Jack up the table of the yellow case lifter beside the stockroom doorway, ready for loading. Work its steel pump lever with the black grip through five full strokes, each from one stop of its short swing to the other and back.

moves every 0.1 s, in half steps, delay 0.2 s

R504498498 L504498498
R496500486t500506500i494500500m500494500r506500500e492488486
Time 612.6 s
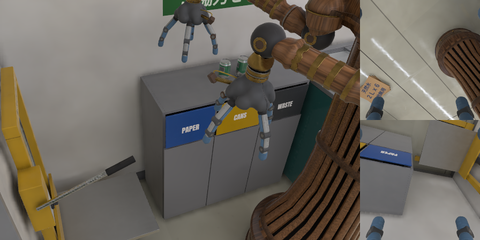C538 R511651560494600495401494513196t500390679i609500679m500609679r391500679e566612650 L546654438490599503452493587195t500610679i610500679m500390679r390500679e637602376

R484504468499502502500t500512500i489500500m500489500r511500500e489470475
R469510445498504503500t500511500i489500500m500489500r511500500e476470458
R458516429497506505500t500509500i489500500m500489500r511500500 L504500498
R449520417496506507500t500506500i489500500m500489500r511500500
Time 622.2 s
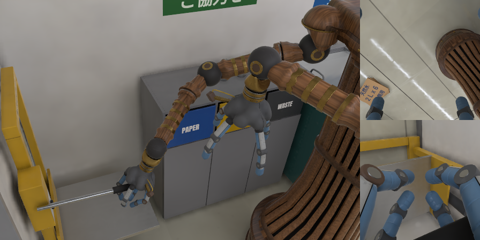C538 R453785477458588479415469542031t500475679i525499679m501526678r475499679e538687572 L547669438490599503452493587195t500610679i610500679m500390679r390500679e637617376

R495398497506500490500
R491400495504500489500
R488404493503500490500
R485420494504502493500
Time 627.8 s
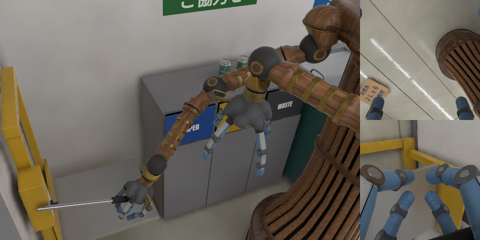C538 R448808475451584476418464543030t500475679i525500679m500525678r475500679e543700562 L547669438490599503452492587195t500610679i610500679m500390679r390500679e637617376

hold
hold
R492518498
R498504499501502498500
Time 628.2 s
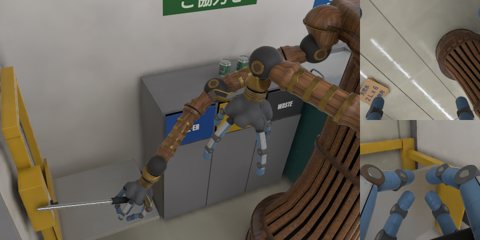C538 R448809475450583476417463543030t500475679i525500679m500525678r475500679e544701560 L547669438490599503452492587195t500610679i610500679m500390679r390500679e637617376

R505482503502502497500
R513446505504500493500
R521412508503500490500e478454538
R523394509503500490500
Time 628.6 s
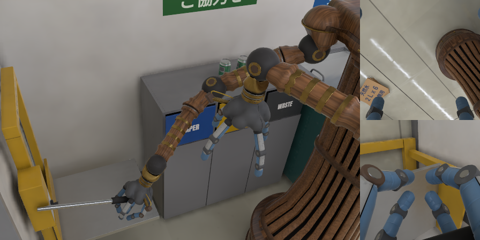C538 R449807475452585477417465543030t500475679i525500679m500525678r475500679e543700562 L546670438490599503452493587195t500610679i610500679m500390679r390500679e637618376

R522392510504500489500
R514396508507500488500
R504396500506502490500
R497396494504502489500
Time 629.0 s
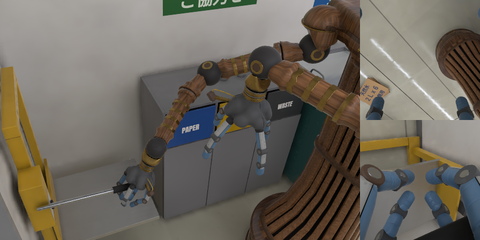C538 R453784477458588479414469542030t500475679i525500679m500525678r475500679e538687573 L547669438490599503452493587195t500610679i610500679m500390679r390500679e637617376

R492396493504500489500
R488398493504500489500
R485404494505500491500
R487424495504500493500
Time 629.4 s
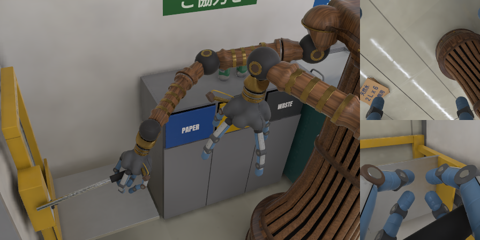C538 R452762476466592483412475541030t500475679i525500679m500525678r475500679e535673573 L546669438490599503452493587195t500610679i610500679m500390679r390500679e637617376

R490448494503500495500
R498486499501500498500
R508518502498500503500
R515548506497500505500
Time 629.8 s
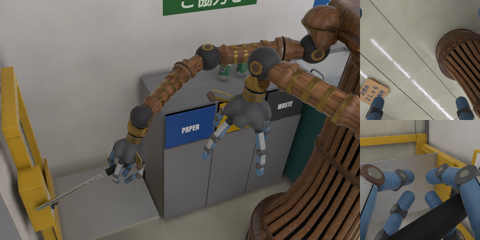C538 R449749475470594485411479541030t500475679i525500679m500525678r475500679e534665568 L546669438490599503452493587195t500610679i610500679m500390679r390500679e637617376

R517568510498500508500
R517602510496500511500
R515620506495500513500e513576514
R509626505494500515500
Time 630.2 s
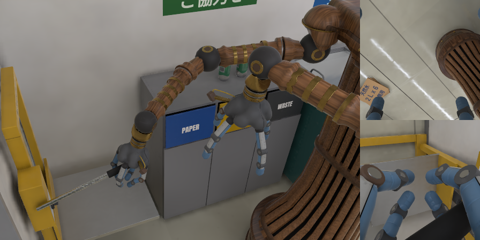C538 R452758476468593484412476541030t500475679i525500679m500525678r475500679e534668571 L547669438490599503452492587195t500610679i610500679m500390679r390500679e637617376

R502628501494500515500
R494626499494500515500
R486624496494500515500
R481620493495502513500
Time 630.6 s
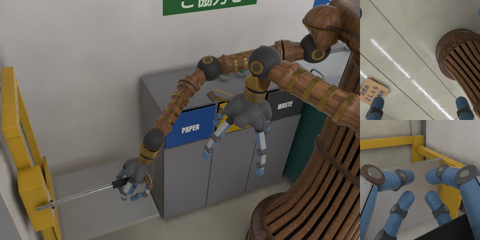C538 R454780477461590481414471541030t500475679i525500679m500525678r475500679e536681573 L547669438490599503452492587195t500610679i610500679m500390679r390500679e637617376

R477610491496500511500
R477592491497500510500
R478574494496502507500
R482554494497502505500
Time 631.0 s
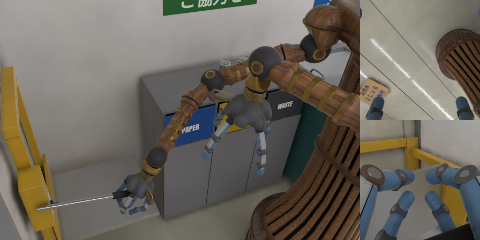C538 R451801476454586478416466542030t500475679i525500679m500525678r475500679e541694567 L547669438490599503452492587195t500610679i610500679m500390679r390500679e637617376

R486540496
R488532497499500502500
hold
R497504501
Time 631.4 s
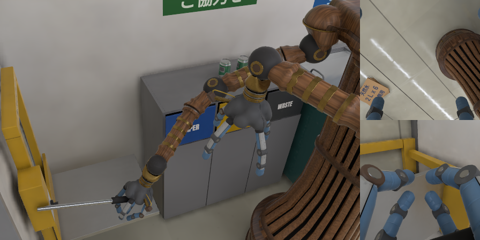C538 R448808475451584476417464543030t500475679i525500679m500525678r475500679e544700561 L547669438490599503452492587195t500610679i610500679m500390679r390500679e637617376

R504482505502500497500
R513448505504500493500
R521414508503502490500
R523394509503502490500
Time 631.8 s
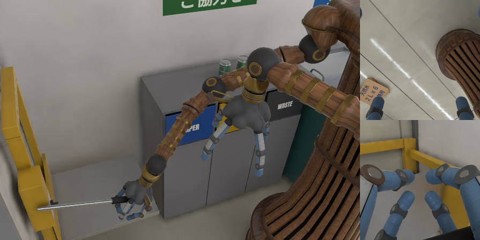C538 R448807475452585477417465543030t500475679i525500679m500525678r475500679e543700562 L546670438490599503452492587195t500610679i610500679m500390679r390500679e637617376

R520390509504500489500
R514394508504500489500
R506398501506500490500
R496396495506500490500
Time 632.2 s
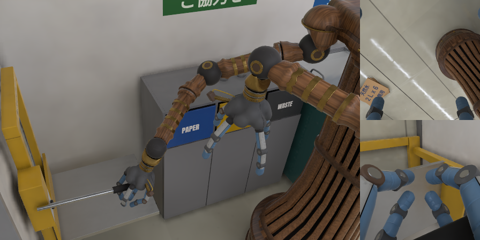C538 R453784477458588479415470542030t500475679i525500679m500525678r475500679e537686572 L547669438490599503452493587195t500610679i610500679m500390679r390500679e637617376

R492394493504500489500e492454482
R490398494504500489500
R485406494505500491500
R485424494504500493500
